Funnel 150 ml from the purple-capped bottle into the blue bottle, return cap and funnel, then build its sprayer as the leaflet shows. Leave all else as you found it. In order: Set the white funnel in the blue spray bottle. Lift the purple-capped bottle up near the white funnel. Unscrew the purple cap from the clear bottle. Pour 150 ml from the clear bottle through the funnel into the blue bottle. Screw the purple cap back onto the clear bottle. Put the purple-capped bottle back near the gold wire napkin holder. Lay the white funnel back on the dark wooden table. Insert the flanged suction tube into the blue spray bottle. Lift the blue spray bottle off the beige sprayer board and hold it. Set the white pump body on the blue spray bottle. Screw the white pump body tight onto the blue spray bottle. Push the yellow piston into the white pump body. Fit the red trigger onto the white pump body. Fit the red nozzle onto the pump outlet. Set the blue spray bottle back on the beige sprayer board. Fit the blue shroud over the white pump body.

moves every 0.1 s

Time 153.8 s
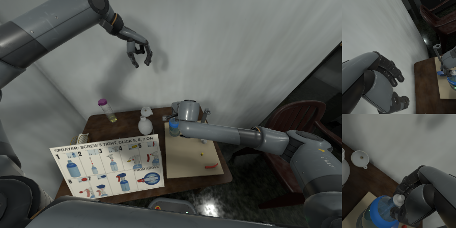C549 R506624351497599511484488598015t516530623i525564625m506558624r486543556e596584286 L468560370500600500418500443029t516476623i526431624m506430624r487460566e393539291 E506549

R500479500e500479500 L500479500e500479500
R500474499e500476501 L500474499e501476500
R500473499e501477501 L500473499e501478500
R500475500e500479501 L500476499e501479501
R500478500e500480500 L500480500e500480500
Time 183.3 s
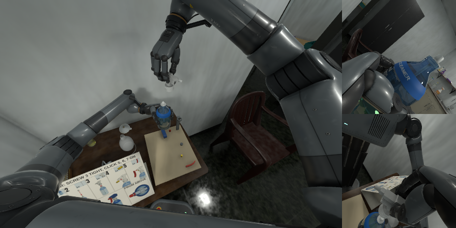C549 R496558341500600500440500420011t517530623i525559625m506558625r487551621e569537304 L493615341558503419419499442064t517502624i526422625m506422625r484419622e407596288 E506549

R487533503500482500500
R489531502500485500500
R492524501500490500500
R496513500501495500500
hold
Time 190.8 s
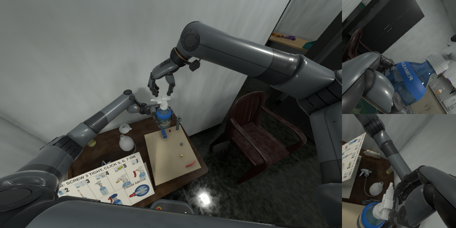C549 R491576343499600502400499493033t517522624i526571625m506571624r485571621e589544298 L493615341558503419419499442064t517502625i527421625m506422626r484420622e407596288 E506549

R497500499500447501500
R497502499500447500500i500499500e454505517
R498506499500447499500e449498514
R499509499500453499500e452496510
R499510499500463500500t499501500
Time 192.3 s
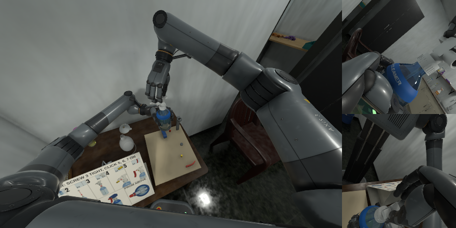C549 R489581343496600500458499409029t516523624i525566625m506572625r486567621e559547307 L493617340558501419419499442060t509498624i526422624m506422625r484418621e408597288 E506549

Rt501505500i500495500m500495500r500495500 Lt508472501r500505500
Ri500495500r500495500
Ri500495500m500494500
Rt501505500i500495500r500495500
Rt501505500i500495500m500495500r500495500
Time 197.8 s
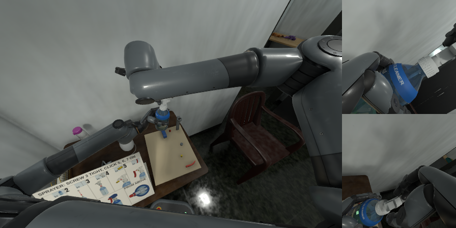C549 R491581342503600500542498591033t518521624i526570624m506571622r485571621e569530303 L494615344600502501501499400059t510497624i526421624m506422624r484420621e387596255 E506549

R500493499500488501500t501528493i499488497m500495501e511489494
R501494499500476501500t501520495i499491498e524497493
R502492500499463502500t499489503i501507502m500501502e536508491 Lt504473501
R502491501499453502500t499481505i501511503
R502494502500448501500t499482504i501510502
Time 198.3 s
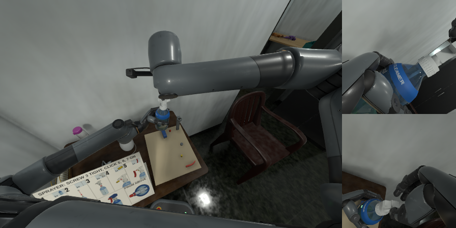C549 R491577342502600501482500598028t517526624i526571625m506570625r485571621e582530299 L493615344600503502502499400060t511498624i526421624m506422625r484420621e387596255 E506549

R501497501501447501500i500503500m500501500
R500499501500447501500
R499499501500447501500i500499500e517510492
R499499502500448502500 Lt503473501
R499499501500449502500
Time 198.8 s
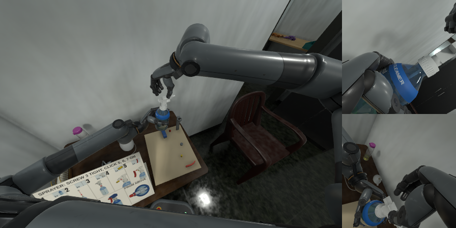C549 R491577343501600503408500540032t517522624i526571625m506571625r485571621e594537294 L493615344600503502502499400060t511498624i526421624m506422625r484420621e387596255 E506549

R498499501499449501500
R498499501499448501500
R497499500499447501500
R497500499500447500500
R498504498500447500500e451502517
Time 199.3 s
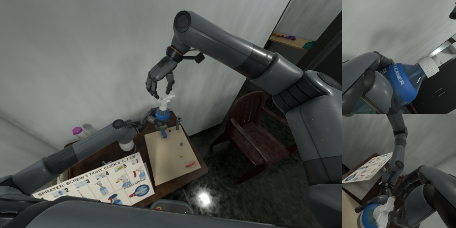C549 R490577343498600502415499447032t517522624i526571625m506571625r485571621e579547303 L493615344600503502502499400060t510498624i526421624m506422625r484420621e387596255 E506549

R498507498499449500500e448496513
R498507498499458500500e455495508 Lt503473501
R499507499500469499500
R500511499501483499500
R501515499
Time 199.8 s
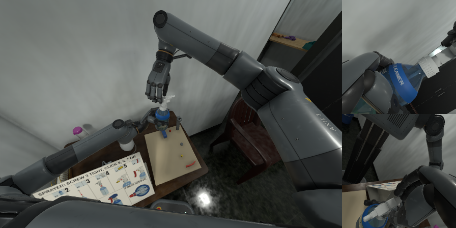C549 R490582343497600500458499409032t517522624i526571625m506571625r485571621e560546307 L494615344600503502502499400060t509498624i526421624m506422625r484420621e387596255 E506549

R502510499500500499500
hold
hold
R499500499
Rt500503500i500496500m500497500r500497500
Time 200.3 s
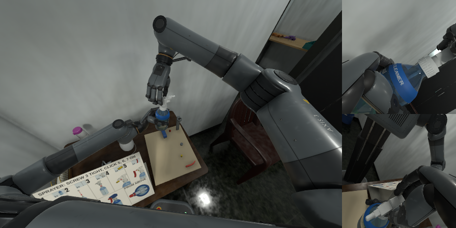C549 R490584343498600500457499409032t517522624i526571625m506571625r485571621e560548307 L493615344600503502502499400060t509498624i526421624m506422625r484420621e387596255 E506549

Rt500505500i499494500m500495500r500495500
Rt500505500i499494500m500495500
Rt500499500i499494500m500500499r500495500
Rt500502499i500498499m500499499r501494500
Rt501513497i499493498m500496499
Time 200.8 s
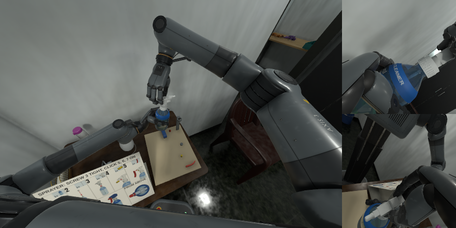C549 R490584343498600500457499410026t516524624i525565625m506569624r486563621e560548307 L493615344600503501502499400060t509498624i526421624m506422625r484420621e387596255 E506549

Rt502523493i499489496m500493498r500496500
Rt503522494i499488496m500493498
R501500500500502500500i499487496m500492498r500498500
R501499500500511500500t503515496
R501499500500522500500
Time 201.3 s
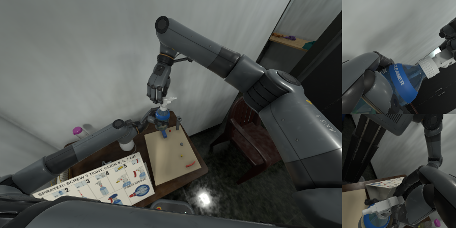C549 R490584343498600500448499415015t516532622i525562624m506565624r486560621e562548307 L494615344600503501501499400060t509498624i526421624m506422625r484420621e387596255 E506549

R502500500500535500500t503517495i499488496e538502494
R503500500500546500500t504520493i499487495
R503500499500551500500t505524491i499485494m500493497e552494484
R503500498500552500500t505525490m500492497
R502500498500552500500t506527490i499483494m500490497r500498500
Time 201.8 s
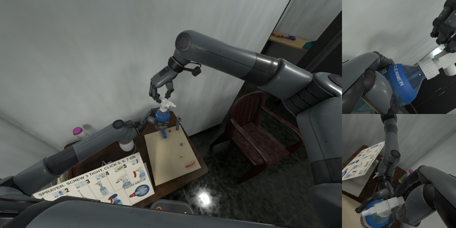C549 R491585344500600502401500484014t515532622i525561624m506564624r486559621e584547301 L494616343600503501501500400059t507498624i526422624m506422625r484419621e387597255 E506549

R501501497500551500500 Lt507473501r500504500
R500500497500549500500
R500500497500548500500t506527489 Lt509473502i499517497
R500501496500548500500
R500501495501550500500
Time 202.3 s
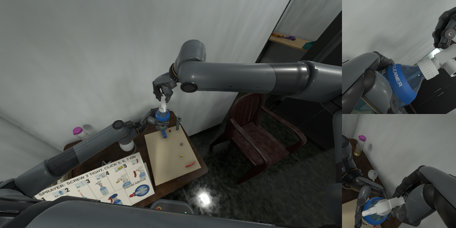C549 R491585344501600502427499568013t514532623i525561624m506564625r486558621e594538294 L494616343600502501501501400060t506499623i526423624m506422625r484419621e388598254 E506549

R499501495501552500500 Lt511472502
R498500496500552500500
R497501496500551499500t508526490m500490496
R497501496500550499500 Lt512471502
R497500496500543499500e460492513
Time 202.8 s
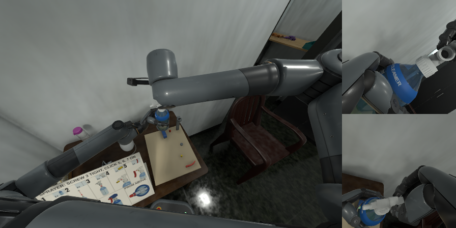C549 R492585343501600501512499599013t517534623i525562625m506564625r486558621e581535300 L493616343600502502502501400060t509499624i526422624m506422625r484419622e388599253 E506549

R498500497500532498500e467493509
R498500497500518498500t504524490i498480492m500489495
R499500497500507499500
Lt507472501
hold
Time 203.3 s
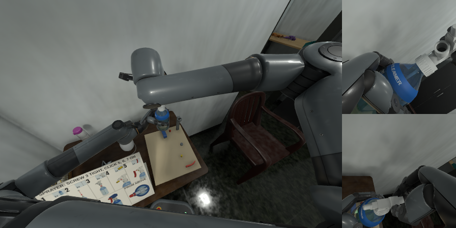C549 R491584342502600501535498594013t517534623i525562625m506565625r486558621e572533303 L493616343600502502502500400060t510498624i526422624m506422625r484419622e388599253 E506549

hold
R498501498499506500500
R498501498499513500500e486493501
R498501497500517499500e481486500
R498500497500517499500e479483499
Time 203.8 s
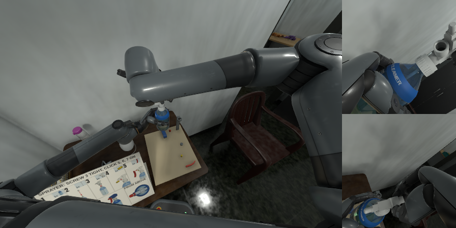C549 R491584342502600501551498586013t515534622i525562625m506565625r486558621e567530303 L493615343600502501501500400059t510498624i526422624m506422625r484419622e388598253 E506549

R499500497500512500500 Lt506472501m500510497r500505499
hold
Rt509523490m500487494
hold
R499501499499501499500e496496499
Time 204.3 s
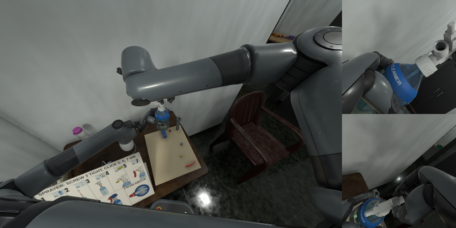C549 R491584342502600501557498582013t514534622i525562624m506565625r486558621e565527303 L493615343600502501501500400059t509498624i526422624m506422625r484419621e388598253 E506549

R498500498499506499500e490491498
R498500498499513500500e484486497
R498500498500517500500t510524491i498481493e480485497
R499501498500518499500e479486496
R499501498500513499500t512524490
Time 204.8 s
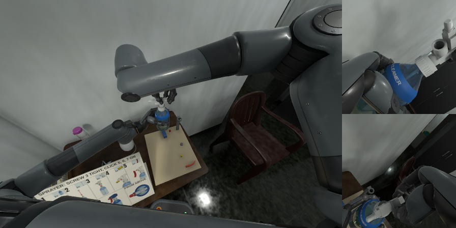C549 R491584342502600500575498566013t512533622i525561624m506565625r486558621e558521301 L493615343600502501501500400059t509498624i526422624m506422625r484419621e388598254 E506549

R499500498499506500500
Rt514525489i499483493
hold
R500500498500502500500t515525490
R499501498500507500500e490492497
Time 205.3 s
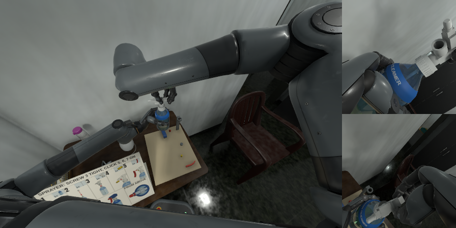C549 R491584342502600500577499564013t512533622i525561624m506565625r486558621e556520301 L493615343600502500500500400059t509498624i526422624m506422625r484419621e388598254 E506549

R498501498499514499500e482488495
R498500498499518499500t516526489e478488494
R498500498500519500500e479490494
R499500498500514500500t508528489i498482493m500488496r500499500
hold
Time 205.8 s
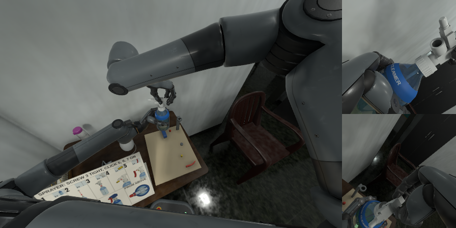C549 R491584342502600500590498544013t509534622i525560624m506566625r487557621e549515298 L493615343600502500500500400059t509498624i526422624m506422625r484419621e388598254 E506549

Rr500498500
hold
R499500498499502500500
R498500498499507500500e490496497
R498501498499514500500e483493494
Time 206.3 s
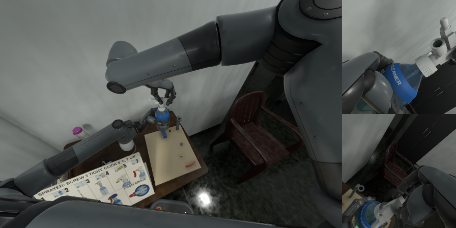C549 R491584342502600499593498538012t506535621i525560624m506567626r487556621e547514298 L493615343600502500500500400059t509498624i526422624m506422625r484419621e387598254 E506549

R498500498499518500500e479493493
R498500497499519501500e480494493
R498500497499514501500
hold
hold
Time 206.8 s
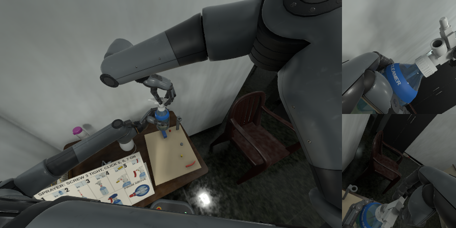C549 R491584342502600500598498519011t502535620i525558624m506567626r487555621e540512295 L493615343600502500500500400059t509498624i526422624m506422625r484419621e388598254 E506549

R499501497498509501500e490498496
R499501497498516501500e482497494
R497500497499520500500e480499494
R497500497499519500500e481501495
R498500497498513501500
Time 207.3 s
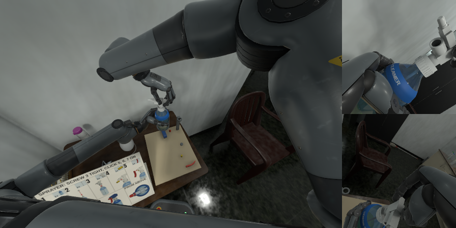C549 R491585342502600500600498495009t498536619i524556623m506567626r487555621e533511292 L493615343600502499499500400059t509498624i526422624m506423625r484419621e388598253 E506549

hold
R499500497t521525492i499486495m500485495r500499500
hold
Rt519525492i499487495m500487496
Rt517517496i500495497m500491496r500505501
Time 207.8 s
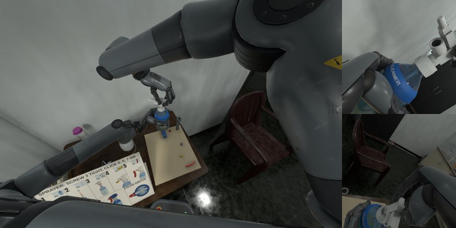C549 R490585343502600499600498493009t497536619i524555623m506568626r487555621e532511292 L493615343600502499499500400059t509498624i526423624m506423625r484419621e388598253 E506549

Rt518497503i501511501m500502498r499515501
Rt516482504i502518501m500507498r498520500
Rt517479504i502517501m500509499r499514499
Rt519476504i502522502m500510500r499509499
Rt521476504i503528502m500505500r499506500
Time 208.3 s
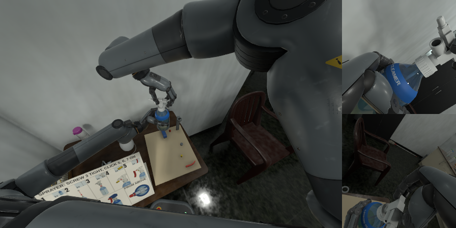C549 R490585342501600498600499494028t501526620i525564622m506578624r485575621e532511292 L494615343600502499499500400059t509498624i526422624m506422625r484418621e388598253 E506549

Rt523477503i503530502
Rt523480503i503528501m500499500 Lt509472501i499516498m500510496r500505499
Rt520483501
Rt513492500i500495500 Lt501473501i499518498r500505499
Rt509495500i499488501 Lt498473500
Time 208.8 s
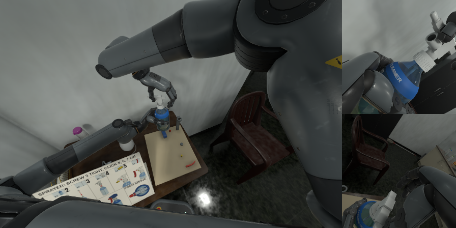C549 R490585341501600497600499492058t522508623i527588624m506578624r485578621e532511292 L493616344600502501501497400059t517497625i527420624m506422625r484420621e387597255 E506549

Rt507497501i499487501 Lt496473500
Rt506499500
Rt505500500 Lt495473500i499519498
Rt504501500
Rt503502501 Lt495473500i499519498
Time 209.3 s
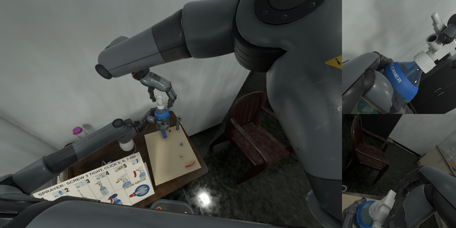C549 R490585341501600497600499492051t523510623i526578625m506578624r485578621e532511292 L493616344600502501501496400060t514497625i527420624m506422625r484419621e387595256 E506549

Rt502502501
Rt501502501
Rt500502500 Lt496473500i499519498r501505499
Rt500502500
Rt501502500
